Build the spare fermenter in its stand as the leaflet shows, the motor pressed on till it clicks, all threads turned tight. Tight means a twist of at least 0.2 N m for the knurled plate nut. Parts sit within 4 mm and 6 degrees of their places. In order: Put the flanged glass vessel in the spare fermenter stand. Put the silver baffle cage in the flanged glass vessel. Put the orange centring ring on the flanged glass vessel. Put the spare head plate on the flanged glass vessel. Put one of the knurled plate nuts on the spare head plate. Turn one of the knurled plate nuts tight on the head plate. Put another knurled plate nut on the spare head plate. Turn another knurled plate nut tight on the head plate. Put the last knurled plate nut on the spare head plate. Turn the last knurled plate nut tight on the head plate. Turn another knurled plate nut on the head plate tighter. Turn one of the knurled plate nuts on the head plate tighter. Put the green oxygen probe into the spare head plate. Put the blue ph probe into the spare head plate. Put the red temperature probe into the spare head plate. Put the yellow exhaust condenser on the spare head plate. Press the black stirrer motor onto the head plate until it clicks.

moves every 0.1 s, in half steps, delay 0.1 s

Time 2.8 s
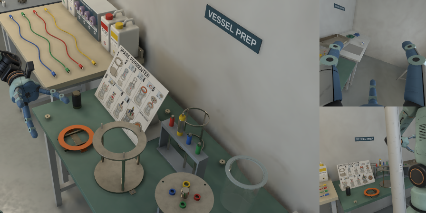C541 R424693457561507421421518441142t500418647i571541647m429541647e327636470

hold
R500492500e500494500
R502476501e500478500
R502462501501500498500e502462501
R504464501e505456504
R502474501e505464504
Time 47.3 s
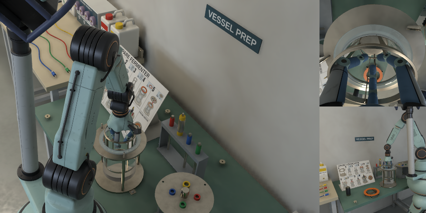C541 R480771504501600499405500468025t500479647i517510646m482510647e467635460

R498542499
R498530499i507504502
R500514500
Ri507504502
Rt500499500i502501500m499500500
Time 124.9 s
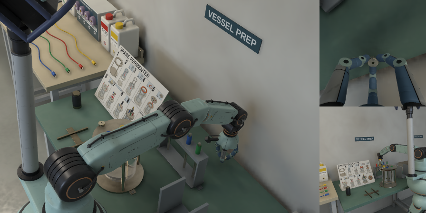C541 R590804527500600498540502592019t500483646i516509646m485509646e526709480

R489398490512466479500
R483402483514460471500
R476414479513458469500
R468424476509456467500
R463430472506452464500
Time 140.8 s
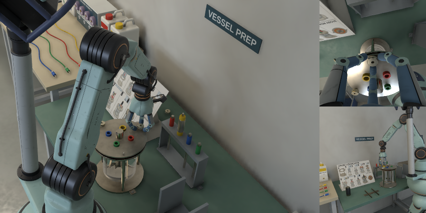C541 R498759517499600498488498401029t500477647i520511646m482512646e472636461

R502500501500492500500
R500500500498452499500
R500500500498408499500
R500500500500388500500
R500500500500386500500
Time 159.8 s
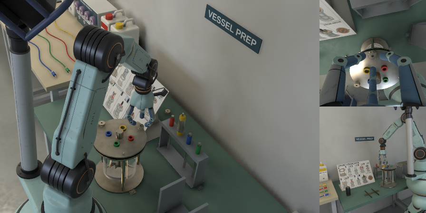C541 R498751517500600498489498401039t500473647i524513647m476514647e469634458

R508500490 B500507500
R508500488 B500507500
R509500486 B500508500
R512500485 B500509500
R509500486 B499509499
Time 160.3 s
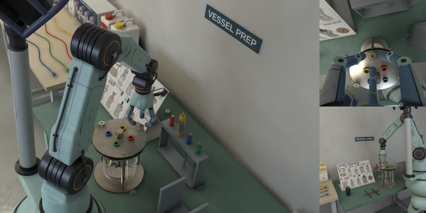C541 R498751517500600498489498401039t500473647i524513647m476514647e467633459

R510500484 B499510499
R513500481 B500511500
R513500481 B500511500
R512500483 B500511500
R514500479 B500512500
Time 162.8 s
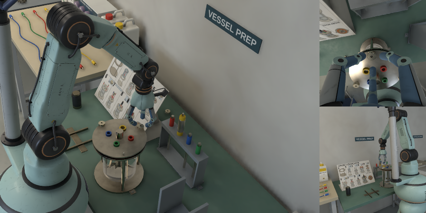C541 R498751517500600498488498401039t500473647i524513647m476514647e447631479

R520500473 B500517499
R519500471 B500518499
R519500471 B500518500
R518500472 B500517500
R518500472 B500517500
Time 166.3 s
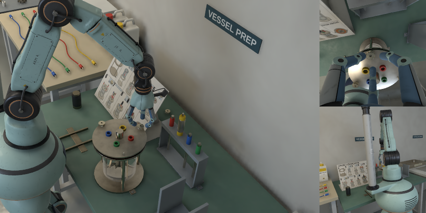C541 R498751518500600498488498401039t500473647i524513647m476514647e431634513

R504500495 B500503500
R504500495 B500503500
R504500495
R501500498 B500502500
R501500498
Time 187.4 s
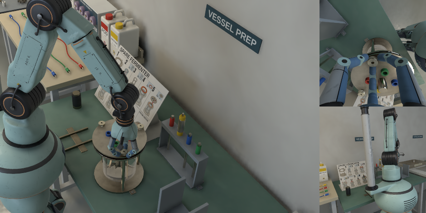C541 R484758484499600500419499558025t500480647i518511646m482510646e428633504

Rt500501499i496498500
Rt500502499i500499500m501500500
Rt500506497i495496497m506497497
Rt500510496i490494494m511494494
Rt500513495i487492493m514492493
R500498500500526500500t500512495m513492493
R500498500500572500500
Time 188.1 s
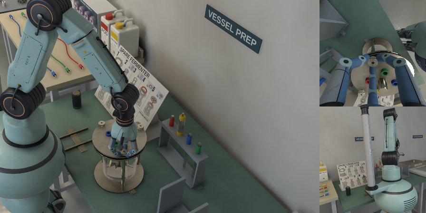C541 R484758484499600500420499560019t500483647i516509646m485509646e428633504

R500500500500604500500i487493493
R500500500500614500500
R500498500500614500500
R500498500501614498500
R500500500501614498500
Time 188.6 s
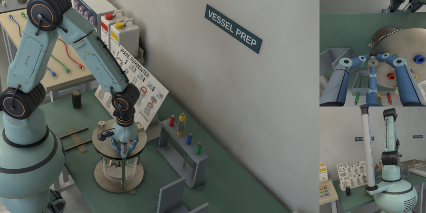C541 R484758484498600499506501600019t500483647i516509646m485510646e428633504

R500500500500616500500
R500500500500616500500
R500500500501614498500i487494493m511491493
R500498500501616498500
R500500500501614498500
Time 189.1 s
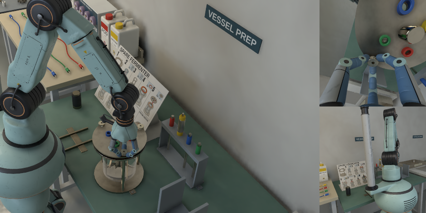C541 R483758484498600500592502540019t500483647i516509646m485509646e428633504

R502500501500616500500
R500498500500616500500
R501500498501614498500
R501500498501616498500
R501498498501616498500
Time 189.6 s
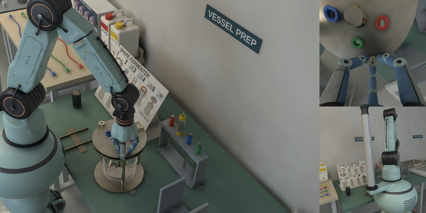C541 R483758484498600500577501437019t500483647i515509646m485509646e428633504

R501500498501616498500
R501500498500616500500
R500500500500616500500
R500500500498614499500
R499498497499616497500
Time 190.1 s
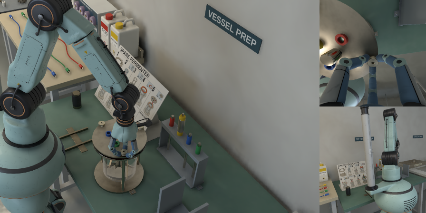C541 R484759485498600500478499402019t500483647i515509646m484509646e428633504

R499500497501614498500
R498500499500616500500
R498500499500614500500
R498500499500616500500
R498498499500588500500
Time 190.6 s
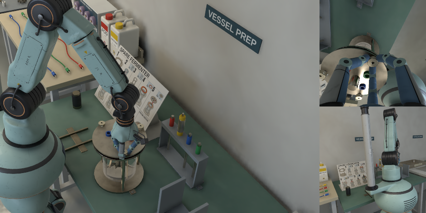C541 R484759484498600500403498474019t500483647i515509646m484509646e428633504

R498500499500544500500
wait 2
Rt500509496i491495496m509494495
Rt500503499i497498499m503498499
Rt500499500i501501500m499501500
Rt500497500i503502500m497502500
R500500500t500495500i504503500m496502500
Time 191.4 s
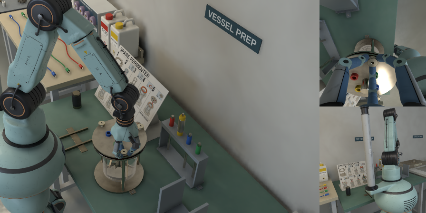C541 R483759484498600500400498504022t500481647i516510646m483509646e428633504

Rt500493499i506503500m495503500
Ri504502500m497502500
Rt500497500i502501501
R500500500500492500500
R500500500500452500500t500501500
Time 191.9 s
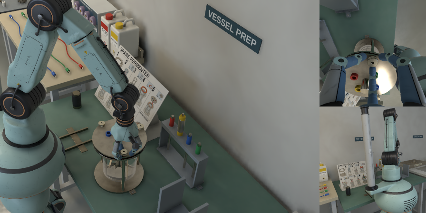C541 R483759484498600500400498503035t500474647i521513646m478512646e428633504

R500500500500408500500
R500500500500388500500m500500501
R500500500499386502500
R500498500499386502500
R500500500500386500500
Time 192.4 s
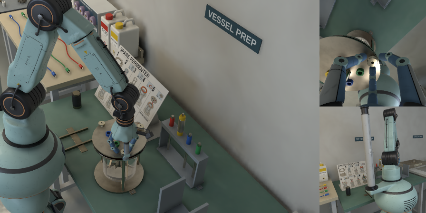C541 R483759484498600499427498431034t500475646i521513647m478512647e428633504

R500500500500386500500
R500500500499386502500
R500500500499384502500
R500500500500386500500
R500500500500384500500
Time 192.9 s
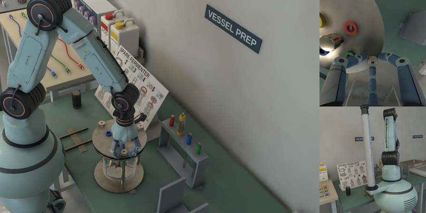C541 R484758484498600499538500408034t500475646i521513647m478512647e428633504

R500500500499384502500
R500500500499386502500
R500500500499384502500
R500498500499386502500
R500498500499386502500
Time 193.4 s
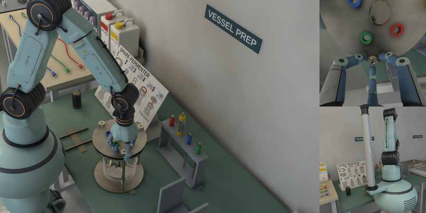C541 R483758484498600499600502492034t500475646i521513647m478512647e428633504

R500500500499386502500
R500500500499386502500
R500500500499384502500
R500500500500386500500
R500500500500386500500
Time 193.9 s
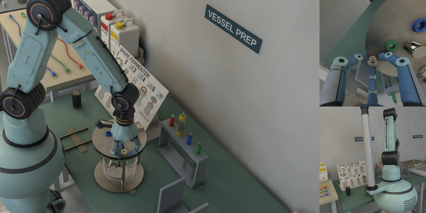C541 R483758484498600499553502585034t500475646i521513647m478512647e428633504

R500500500499386502500
R500500500499384502500
R500500500499386502500
R500500500499386502500
R500500500500392500500
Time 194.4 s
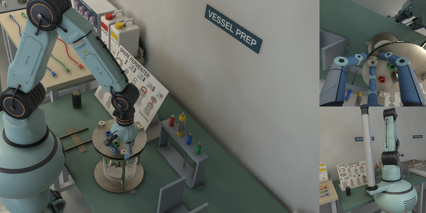C541 R483758484498600499449500586034t500475646i521513647m478512647e428633504

R500500500500434500500
R500500500500476500500
R500500500
hold
Rt500505500i495497500m505497500
hold
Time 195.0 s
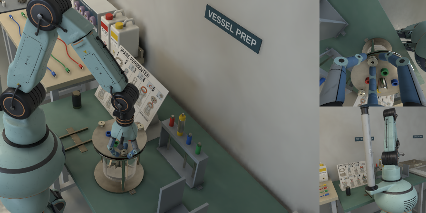C541 R483758484498600500419499558034t500475646i521513647m478512647e428633504

Rm505497499
Rt500505500i495497499m506497499
Ri495497499
Rt500505500i499499500m501500500
Rt500503498i495497497m505497497
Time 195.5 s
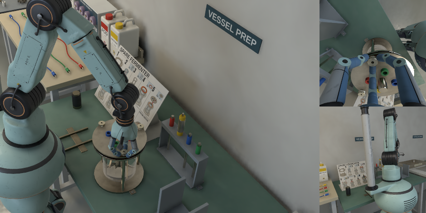C541 R483758484498600500419499559022t500481647i516510647m484509647e428633504

Rt500507496i490494494m511494494
R500500500500508500500t500508495i487492493m513492493
R500500500500548500500t500507497i490494495m510494495
R500500500500592500500
R500498500500612500500m510494495
R500498500501616498500t500508496i488494494m511493494
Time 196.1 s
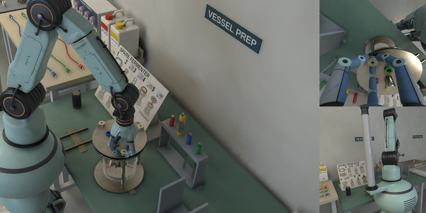C541 R483758484498600499445499583020t500482646i515509646m484509646e428633504

R500500500501614498500t500509495i487494493m513492493
R500500500500614500500t500510495i486493493
R500500500500616500500
R500498500501614498500t500509496
R500498500501614498500
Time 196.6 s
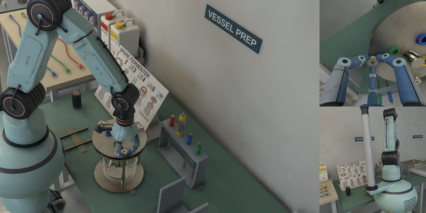C541 R483758484498600499549501587020t500482646i515509646m485509646e428633504

R501500498500616500500
R500500500500618500500
R500498500501614498500
R500498500501614498500
R500500500500616500500
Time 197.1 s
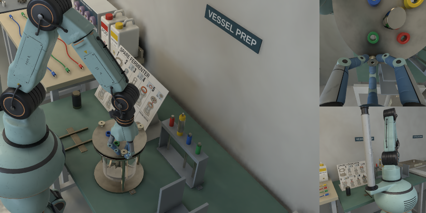C541 R484758484498600499600502497020t500482646i515509646m485509646e428633504

R500500500500616500500
R498498499501616498500
R498498499501614498500
R500500500501614498500
R500500500500614500500
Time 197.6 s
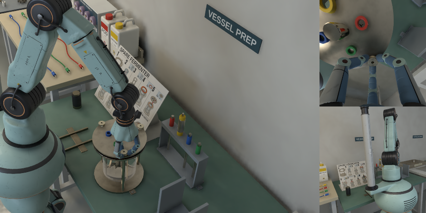C541 R484758484498600500542500409020t500482646i515509646m485509646e428633504

R500500500500616500500i486494493m513491493
R500500500501614498500
R500498500501616498500
R500500500500616500500
R500500500500614500500
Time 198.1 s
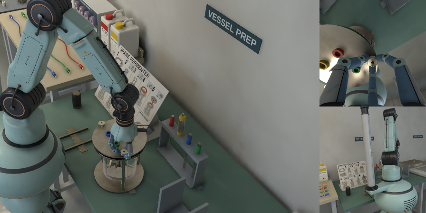C541 R484758484498600500439499421020t500482646i515509646m484508646e428633504

R500500500498616499500
R500500500498608499500
R500500500501566498500
R500500500501524498500
R500498500500504500500
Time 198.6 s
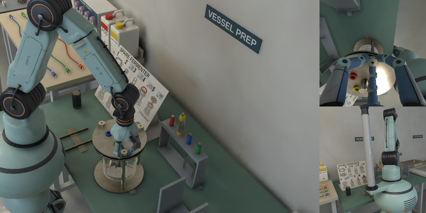C541 R483759484498600500400498502019t500482646i515509646m484508646e428633504

hold
R500500500
Rt500507497i490495495m511494494
Rt500502499i497498498m504498498
Rt500499500i501501500m499501500
Rt500497500i503502500m497502500
Rt500495500i504502500m496502500
Ri503502500
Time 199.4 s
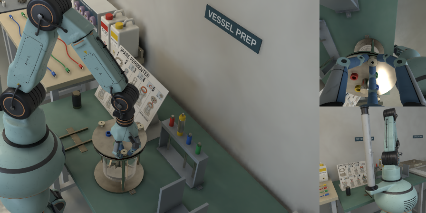C541 R483759484498600500400498504024t500480646i517510646m482509646e428633504

Ri504502500m497502500
hold
R500500500500492500500
R500500500500452500500t500499500m499501500
R500500500499408502500
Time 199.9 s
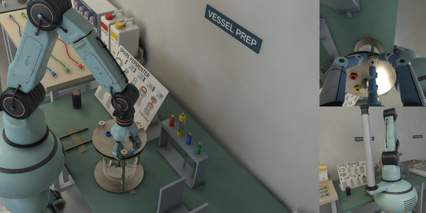C541 R483759484498600500400498497033t500476646i521513646m479512646e428633504

R500500500499388502500
R500500500500386500500
R500500500500386500500
R500500500499384502500
R500500500499386502500
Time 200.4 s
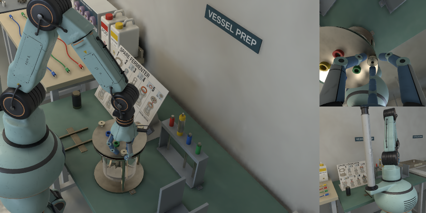C541 R483759484498600499454499411034t500475646i521513646m478512646e428633504

R500500500500386500500
R500498500500386500500
R500498500499386502500
R500500500499384502500
R500500500499384502500
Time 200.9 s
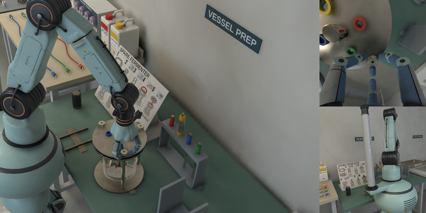C541 R483758484498600499557500418034t500475646i521513646m478512646e428633504

R500500500499384502500
R500500500499384502500
R500500500499386502500
R500500500499384502500
R500500500499384502500
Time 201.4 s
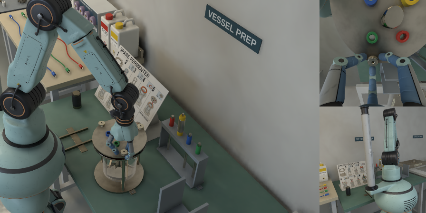C541 R483758484498600499599502513034t500475646i521513646m478512646e428633504

R500500500501384503500
R500500500501384503500
R501500498500386500500
R500500500500384500500
R500500500500386500500
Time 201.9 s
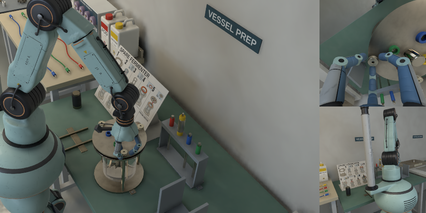C541 R483758484498600500533501594034t500475646i521513646m478512646e428633504

R500500500500384500500
R500500500499386502500
R500500500499386502500
R500500500500394500500
R500498500500432500500
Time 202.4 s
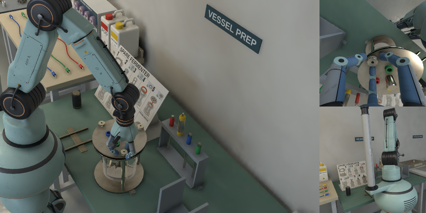C541 R483758484498600500432499573034t500475646i521513646m478512646e428633504

hold
hold
hold
Rt500503501i497498500m504498500
hold
Rt500504500i497498500m504498500
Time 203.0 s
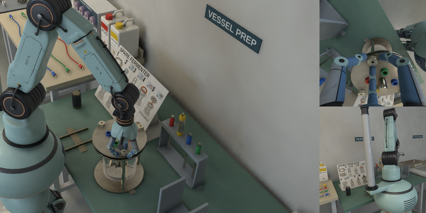C541 R483758484498600500419498558031t500477646i520512646m479511647e428633504

Rt500505500i496498500m504498500
Rt500505500i496498500m504498500
Rt500505500i496498500m504498500
Rt500499500i496497500m500500499
Rt500504498i497498498m504497498
R500502500t500508496i492495495m510494495
Rt500509496i491495495m511494495
